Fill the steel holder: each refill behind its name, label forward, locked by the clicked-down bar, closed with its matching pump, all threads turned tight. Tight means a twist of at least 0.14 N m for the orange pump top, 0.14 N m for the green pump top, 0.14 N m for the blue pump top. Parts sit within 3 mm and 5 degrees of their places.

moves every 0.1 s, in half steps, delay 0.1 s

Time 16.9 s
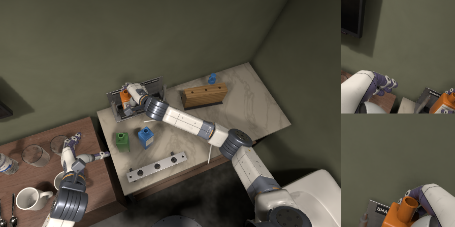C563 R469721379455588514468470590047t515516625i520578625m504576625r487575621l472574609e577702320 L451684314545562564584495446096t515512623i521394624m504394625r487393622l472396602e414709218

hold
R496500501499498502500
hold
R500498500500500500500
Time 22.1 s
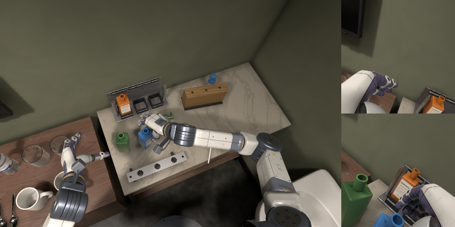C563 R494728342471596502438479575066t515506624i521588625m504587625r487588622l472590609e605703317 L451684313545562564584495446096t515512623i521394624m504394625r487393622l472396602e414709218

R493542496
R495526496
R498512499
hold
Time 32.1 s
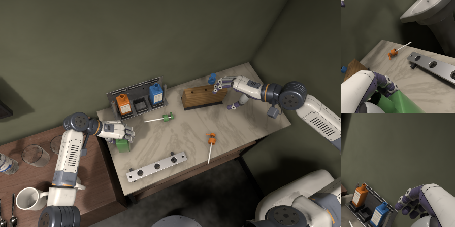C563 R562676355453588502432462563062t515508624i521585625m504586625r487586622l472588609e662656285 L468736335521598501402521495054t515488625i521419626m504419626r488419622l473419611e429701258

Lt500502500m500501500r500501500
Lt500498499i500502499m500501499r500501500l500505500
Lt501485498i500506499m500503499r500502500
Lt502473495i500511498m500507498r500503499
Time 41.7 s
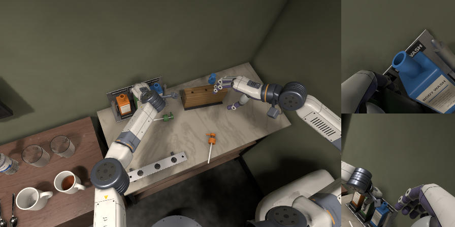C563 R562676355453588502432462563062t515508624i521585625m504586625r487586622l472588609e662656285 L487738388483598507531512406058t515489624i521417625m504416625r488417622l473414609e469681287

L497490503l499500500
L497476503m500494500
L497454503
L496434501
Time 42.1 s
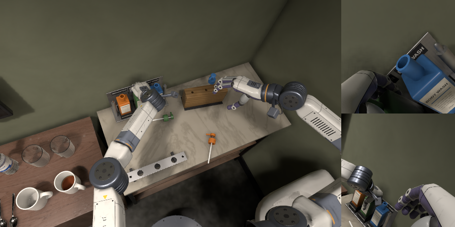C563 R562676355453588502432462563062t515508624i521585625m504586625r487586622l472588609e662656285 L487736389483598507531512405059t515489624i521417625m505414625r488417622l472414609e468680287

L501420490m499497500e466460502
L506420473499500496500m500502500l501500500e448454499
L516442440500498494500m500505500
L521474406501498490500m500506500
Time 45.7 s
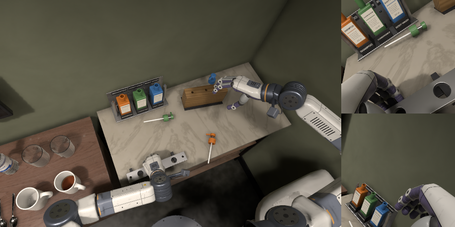C563 R562676355453588502432462563062t515508624i521585625m504586625r487586622l472588609e662656285 L507757313509599509536505407039t515481625i521427626m504427626r488428622l473426610e432703259

Lt502476493i499509497m500504498r500504499
Lt502472492i499512497m500506498
Lt502471491i499516496m500510498r500504499l500501500
L500496500t501473492l500503500
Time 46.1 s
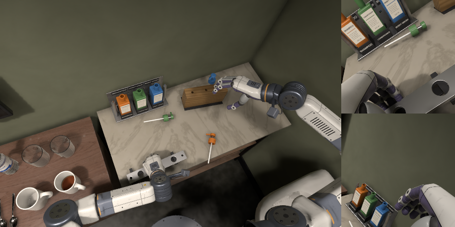C563 R562676355453588502432462563062t515508624i521585625m504586625r487586622l472588609e662656285 L507757313509599509536505407037t516478624i520426625m504427625r488427622l473428610e432703259

L500488500r500505499
L498472506
L495456515
L489442538
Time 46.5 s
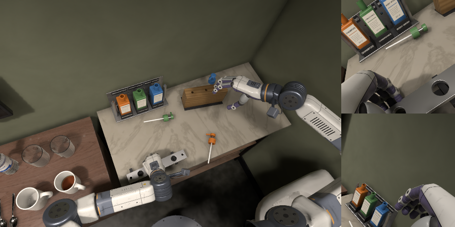C563 R562676355453588502432462563062t515508624i521585625m504586625r487586622l472588609e662656285 L506752314509599509536505407036t516479624i520427625m503428625r487428622l473431610e432701260

L481436572e496456528
L474434596e498448535
L471436604e502446536
L472436602e507452533
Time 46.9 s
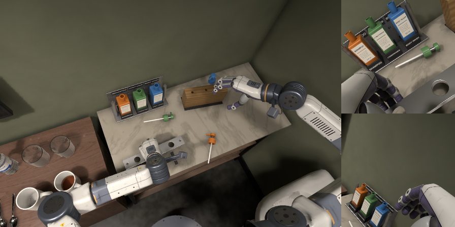C563 R562676355453588502432462563062t515508624i521585625m504586625r487586622l472588609e662656285 L502741328509599509536505407036t516479624i520427625m503428625r487428622l473431610e431695264

L471434604t500472491e511452533
L469434604e515454534
L469434604502498501500e521454535
L469434606e527452537
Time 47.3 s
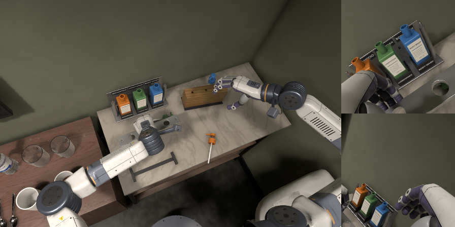C563 R562676355453588502432462563062t515508624i521585625m504586625r487586622l472588609e662656285 L496727352509599509536505407036t516479624i520427625m503428625r487428622l473431610e434683273

L471434604
L471436604t499473492r501504499
L472436602
L471452598
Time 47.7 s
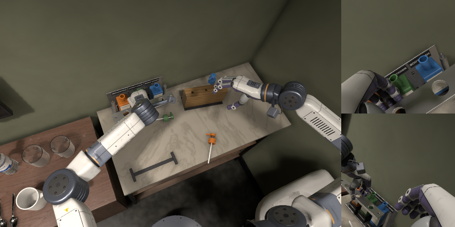C563 R562676355453588502432462563062t515508624i521585625m504586625r487586622l472588609e662656285 L491716370509599509537505407036t515479624i520427625m503428625r487428622l473431610e440676278

L474486588500498500500
L480514569
L488522547t499474492i501515497
L493516525
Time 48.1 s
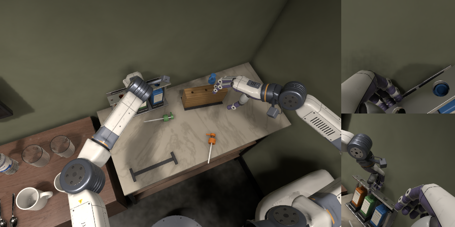C563 R562676355453588502432463563062t515508624i521585625m504586625r487586622l472588609e662656285 L486714387509599508537504407036t515479624i520427625m503428625r488428622l473431610e451671285

L497510510
Lt500474493i499513497m501508498r500504499
L500500500502500501500t500475493
hold
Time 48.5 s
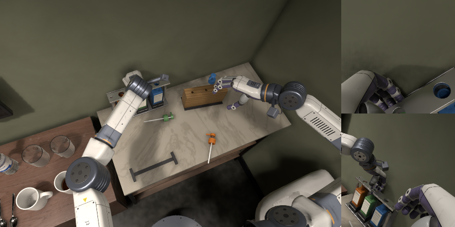C563 R562676355453588502432462563062t515508624i521585625m504586625r487586622l472588609e662656285 L486715389509599509537505407036t514479624i521428625m504428625r488427622l473431610e455672286

Li500512497
L501506498502500501500
L501512498503500503500e493500496
L501514498503500503500
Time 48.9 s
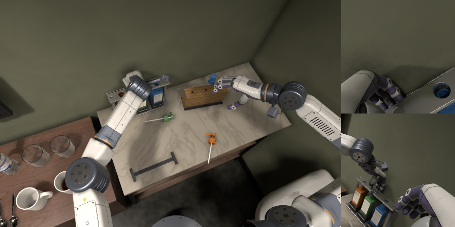C563 R562676355453588502432462563062t515508624i521585625m504586625r487586622l472588609e662656285 L486716389509599510537506407036t514479624i521428625m504428625r488427622l473431610e454672286

L500512500
L500518500
L500524500
L502526501
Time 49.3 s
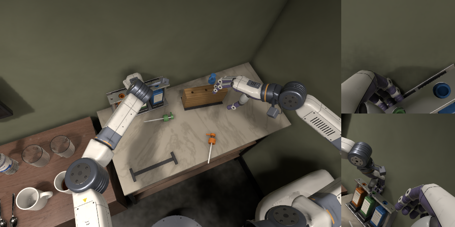C563 R562676355453588502432462563062t515508624i521585625m504586625r487586622l472588609e662656285 L486720389508599511537507408036t514479624i521428625m504428625r488427622l473431610e454674285

L500524500
L501518498t501475493
L500510500
hold
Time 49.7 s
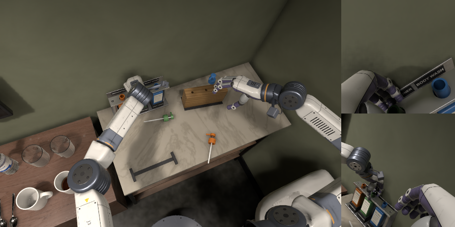C563 R562676355453588502432462563062t515508624i521585625m504586625r487586622l472588609e662656285 L486724389508599511537507408036t514479624i521428625m504428625r488427622l473431610e455676285

L500500500
hold
hold
Lt501487498i500507499m500504499r500502500
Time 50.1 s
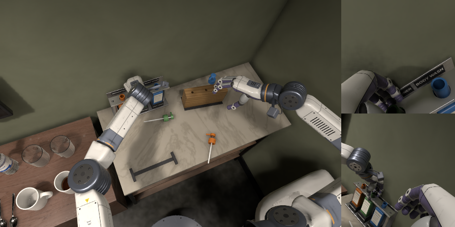C563 R562676355453588502432462563062t515508624i521585625m504586625r487586622l472588609e662656285 L486725389508599511537507408036t514479624i521428625m504428625r488427622l473431610e455676285

Lt499500500i500501500m500501500r500501500
Lt500502500i500498500m500498500r500498500l500498500
Lt500503500i500496500m500495500r500495500l500495500
Lt500505500i500494500m500494500r500493500l500489500
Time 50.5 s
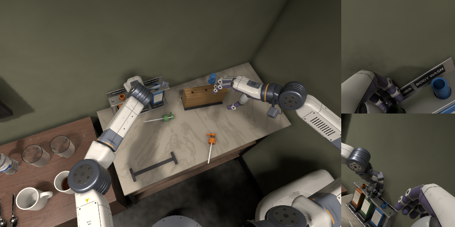C563 R562676355453588502432462563062t515508624i521585625m504586625r487586622l472588609e662656285 L486725389508599511537507408041t514482624i521426625m504426626r487426622l473430610e455676285

Lt501504500m500496500r500496500
Lt501502500i500498500
hold
L500498500t500499500
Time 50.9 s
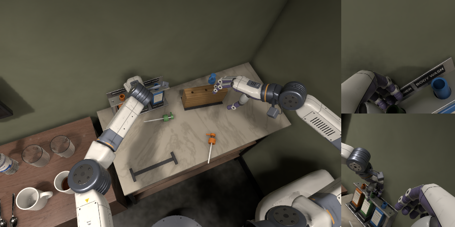C563 R562676355453588502432462563062t515508624i521585625m504586625r487586622l472588609e662656285 L486725389508599511537507408049t515485624i521422625m504422626r487421622l473420610e455676285

L500492500t500499500
L500486500
L500482500
L500486500
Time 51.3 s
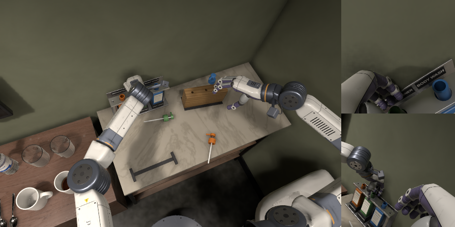C563 R562676355453588502432462563062t515508624i521585625m504586625r487586622l472588609e662656285 L486723389508599511537507408048t515485624i521422625m504422626r487421622l473420610e455675285

hold
hold
hold
Lt500488500i500512500m500512500r500512500l500510499
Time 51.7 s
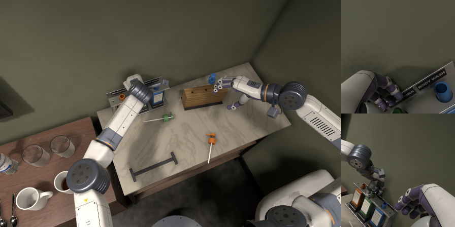C563 R562676355453588502432462563062t515508624i521585625m504586625r487586622l472588609e662656285 L486721389508599511537507408048t515485624i521422625m504422626r487421622l473420610e454675285

Lt501490499i499505499m500503499r500506500l500506500
Lt500497500i500504500m500504500l500501500
Lt500497500i500505500m500505500r500504499l500505500
Li500504500m500505500l500504500
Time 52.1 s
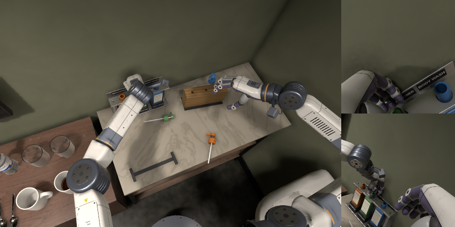C563 R562676355453588502432462563062t515508624i521585625m504586625r487586622l472588609e662656285 L486722389508599511537507408034t515477624i521428625m504427625r487428622l473424610e454675285

Li500505500m500506500l500503500
Lt501493499i500504499m500503499r500502500l500502500
Lt502479494i499512497m500506498
Lt500493498i500503499m500502499
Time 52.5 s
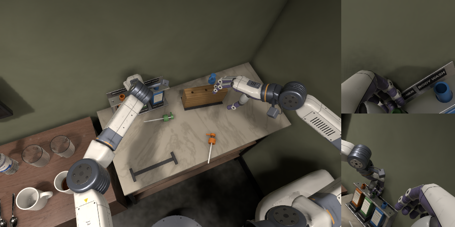C563 R562676355453588502432462563062t515508624i521585625m504586625r487586622l472588609e662656285 L486722389508599511537507408023t515472624i521435625m504434625r487433621l473430610e454675285

Lt499504501i500497501m500499501
L498502499t499508502i500494502
L496506499t499507502i500496501m500499501
L496514499i500499500
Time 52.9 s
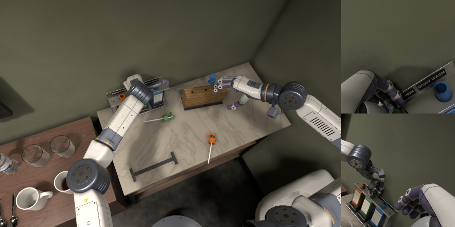C563 R562676355453588502432462563062t515508624i521585625m504586625r487586622l472588609e662656285 L486722389508599511537507408024t515472624i521434626m504434626r487433621l473431610e454675285

L498520499t500501501
L498528499t499501500
L498536499
L498542501
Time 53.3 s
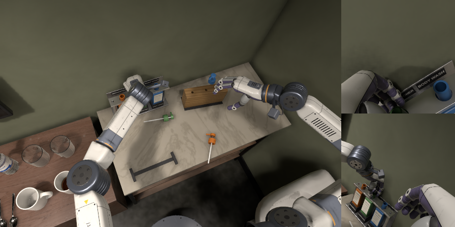C563 R562676354453588502432462563062t515508624i521585625m504586625r487586622l472588609e662656285 L486722388508599512537508407022t515471624i521434625m504433626r487433621l473431610e454675285

L497544503t500504501
L495544503m500500499
Lt500501501i500501500m500501500
L494534505t501495499i500504499m500503499
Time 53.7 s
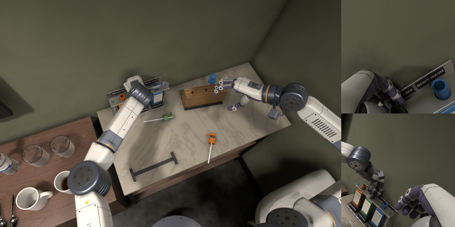C563 R562676354453588503432462563062t515508624i521585625m504586625r487586622l472588609e662656285 L486722388508599512537508407022t515470623i521434625m504433625r487433621l473431610e455676285

L494516505t501490498i500507499m500505499r500506500l500506500
L494490505t502487497i500507498m500506498
L494460505e487474500
L499440504t500498500i500501500m500503500r500504500l500504500
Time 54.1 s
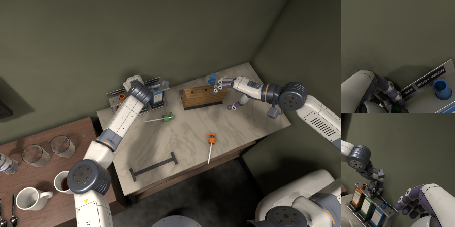C563 R562676355453588502432463563062t515508624i521585625m504586625r487586622l472588609e662656285 L485722388508599510537506407015t516467623i521439624m504435625r487438621l472436610e454676285

L498438499t499501500i500498501m500502500r500502500
L501462496t499509502i500493502m500496501r500494500l500494500
hold
hold
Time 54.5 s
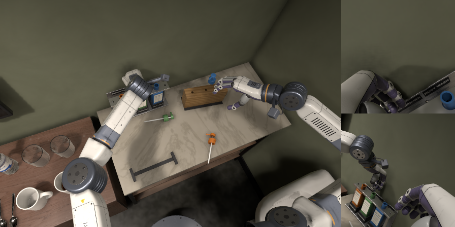C563 R562676355453588502432462563062t515508624i521585625m504586625r487586622l472588609e662656285 L485712388508599511537508408018t515469623i521436625m504436625r487437621l472435610e453670286

hold
hold
hold
Rt500499500i500501500
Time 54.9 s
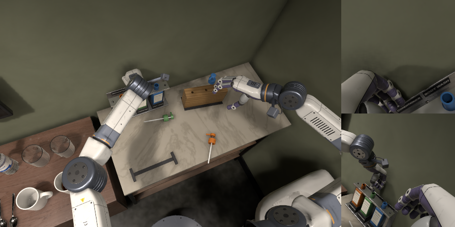C563 R562676355453588502432462563062t515508624i521585625m504586625r487586622l472588609e662656285 L485712389508599511537507408024t515473624i521434626m504434625r487433621l472431610e453670286

Rt500495501i501507501m500504501r500492499l501498500
Rt500487500i502511501m501511501r501469486l503479500
Rt500483499i502517500m502517501r502458467l506457485
Rt500485498i502511499m502517500r502464453l506454461
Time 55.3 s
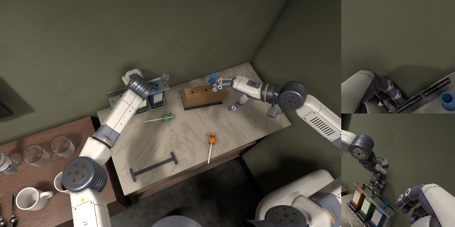C563 R562676355453588502432462563078t515500625i522594626m504592626r488566615l474576610e662656285 L485712389508599511537507408024t515473624i521434626m504434625r487433621l472431610e453670286

Ri501509498r502483461l504472454
Rm501505499r501496479
hold
Rt500501500i500499500m500499499r500500495l500502494
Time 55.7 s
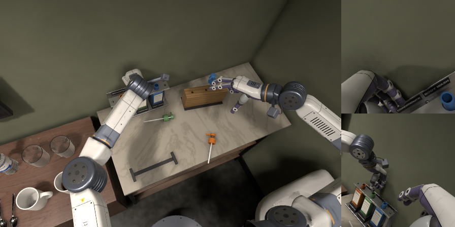C563 R562676355453588502432462563096t515488623i524605624m506606626r490540570l479538564e662656285 L485712389508599511537507408024t515473624i521434626m504434625r487433621l472431610e453670286

R500506506503498497500t500511501i500484501m500488500 L496496493
R502514515506494493500t500514501 L488492484
R506532537515488486500t500515501i500487500m500488500 L473486465
R510552559526480476500t500512500i500488500m500488500 L457478441
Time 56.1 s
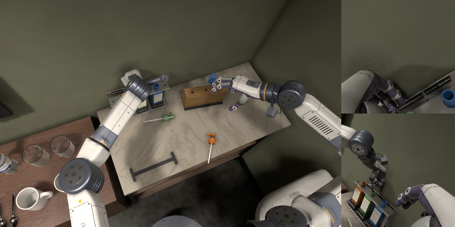C563 R563678357455589503430463561079t515499624i524591625m506596625r490540566l478539559e661658286 L484711386508599511537508408024t515473624i521434626m504434625r487433621l472431610e451670285

R510570578532474468500t500513500i500487500m500488500 L442470420
R510578586537470465500t500512500i500494500m500488500 L435464408e397496438
R513582589538470463500t500505500i500495500m500495500 L431462402e399490431
R515586590540468462500t500503500m500495500 L430460398e404486424
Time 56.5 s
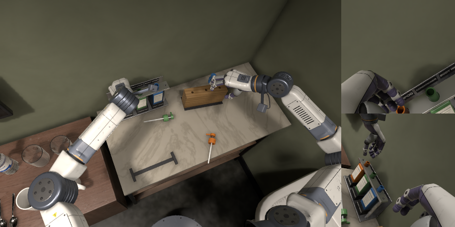C563 R565692373473595518413468538052t515514624i524580625m506582625r490540566l478539559e654670296 L473705371507599512537508408024t515473624i521434626m504434625r487433621l472431610e433670276

R515584590540468462500i500498500m500499500 L432460399e413486420
R515586590540468462500t501511499i500494500m500494499r500501498l500500499 L432460399e420486416
R514582586538472463500t500505500i500497500m500497500r500501500l501500500 L431460401e428486412
R514578581537474467500t501515497i499492499m500491498r500501498l501500498 L431460401e433482407
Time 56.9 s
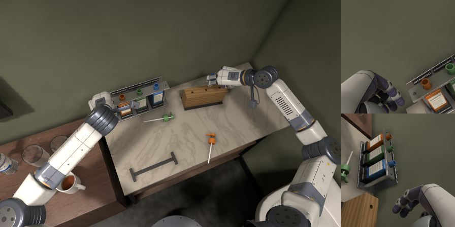C563 R569709392491592539402486511042t515519624i524575625m506578625r490540565l478539559e643680306 L459697351507599512538508408024t515473624i521434626m504434625r487433621l472431610e415668260

R512562566531478474500t500495500i500503500m500501500r500500501l500500501 L429460400
R510544545521484479500 L429460400
R505522524512492487500m500504501 L430458398
R502506509506496495500 L432458399
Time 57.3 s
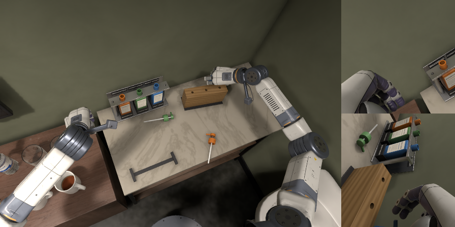C563 R572720404500584554400502496043t515519624i523576625m506577625r490540566l478539560e635685311 L445689331508599512537508408024t515473624i521434626m504434625r487433621l472431610e403665241

L431460401
L431460401
L436462406
L440464413
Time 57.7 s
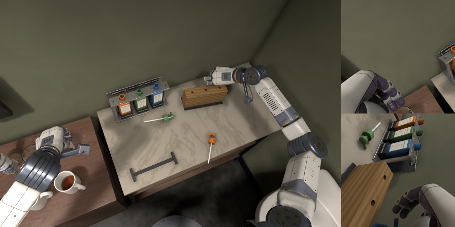C563 R572721405500583555400503495046t515516624i524577625m506577625r490540566l478539560e634685311 L432681311508599512538508408024t515473624i521434626m504434625r487433621l472431610e396661218

L453472432
L468482453
L484492477
R501502502 L492496491
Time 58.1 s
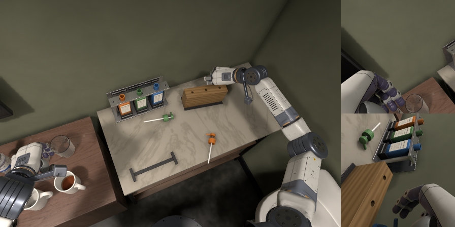C563 R572720405500583555400503495046t515516624i524577625m506577625r490540566l478539560e634685311 L423676299508599511537508408024t515473624i521434626m504434625r487433621l472431610e395658200

hold
hold
hold
R498502501t500497500i500503500m500503500
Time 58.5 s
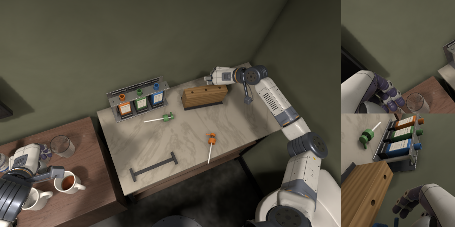C563 R572721405500583555400503495046t515516624i524577625m506577625r490540566l478539560e634685311 L423676298508599511537507408024t515473624i521434626m504434625r487433621l472431610e396658198

R494508505
R491516510500502500500
R489524516
R494532521
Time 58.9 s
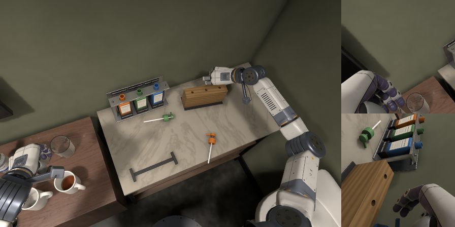C563 R571723406500583555400503496051t515514624i524580625m506580625r490540566l478539560e633686312 L423676298508599511537507408024t515473624i521434626m504434625r487433621l472431610e396658199

R501536523
R508536523
R508530521
R506522516
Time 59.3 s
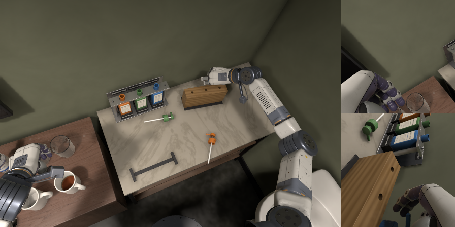C563 R571730411500583555400503496051t515514624i524580625m506580625r490540566l478539560e628689314 L423676298508599511537507408024t515473624i521434626m504434625r487433621l472431610e396658199

R503514509
hold
R502502501
hold
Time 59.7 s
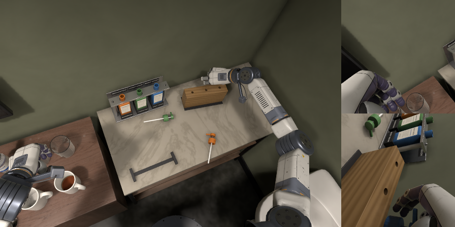C563 R572732412500583555400503496051t515514624i524580625m506580625r490540566l478539560e626690315 L423676298508599511537507408024t515473624i521434626m504434625r487433621l472431610e396658199

hold
Rt500513500i500488500m500488500
hold
Rt500512500i500488500m500488500
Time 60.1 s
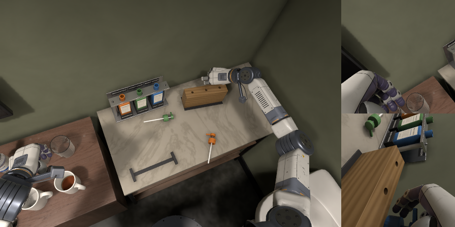C563 R572732412500583555400503496041t515519624i524574626m506575625r490540566l478539560e626690315 L423676298508599511537507408024t515473624i521434626m504434625r487433621l472431610e396658199

Rt500501500i500499500m500499500
Rt500505499i500498499m500498499r500500499l501500499
Rt501512497i499495498m500496498r500500497l501500497
Rt501516496i499492498m500493497
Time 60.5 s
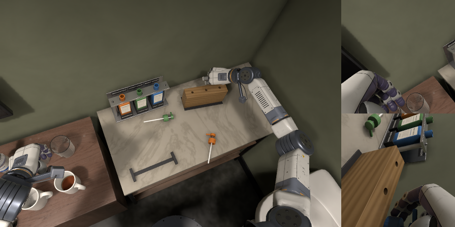C563 R572732412500583555400503496030t515524624i524569625m506569625r490540566l479539559e626690315 L423676298508599511537507408024t515473624i521434626m504434625r487433621l472431610e396658199

Rt501514496r500500497
R500496500t501515496i499491498m499492497r500500497l501500498
R499492502m499492498l501500498
R499480504r500500497l500500498
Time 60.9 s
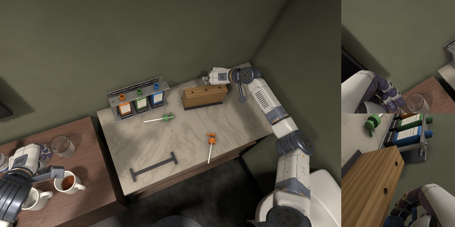C563 R572731413500583555400503496027t515526624i524568625m506569624r490540561l479540556e626690315 L423676298508599511537507408024t515473624i521434626m504434625r487433621l472431610e396658199

R498466508r500500497l500500498
R497444510
R496420513r500501497l500501498e497464518
R495406515e494456521
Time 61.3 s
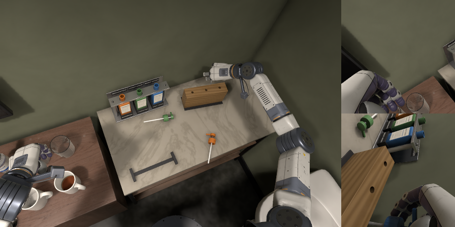C563 R572723414500583555400503496027t515526624i524568625m506568625r490540559l479540554e626688316 L423676298508599511537507408024t515473624i521434626m504434625r487433621l472431610e396658199

R494402515
R479410508r499501499l500501498
R457422498502502501500
R430440483
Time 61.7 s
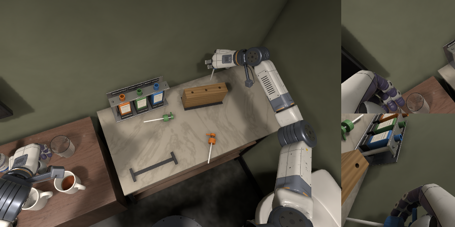C563 R569705416500583555400503496027t515526624i524568625m506568625r490541557l478541552e624680320 L423676298508599511537507408024t515473624i521434626m504434625r487433621l472431610e396658199

R407458470504502501500r500502499
R390468463506502502500
R383476459508502502500
R381476459508502502500
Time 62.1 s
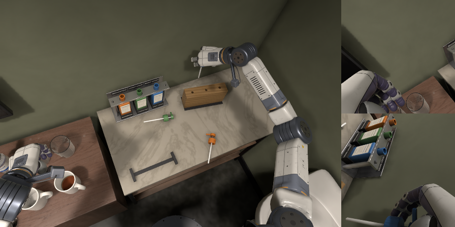C563 R550696411501581558400502498027t515526624i524568625m506568625r490543556l478541551e620678323 L423676298508599511537507408024t515473624i521434626m504434625r487433621l472431610e396658199

R381478459506502502500e454496520
R381476459506502502500 Le498494499
R381476459506502502500
R385476460505502504500
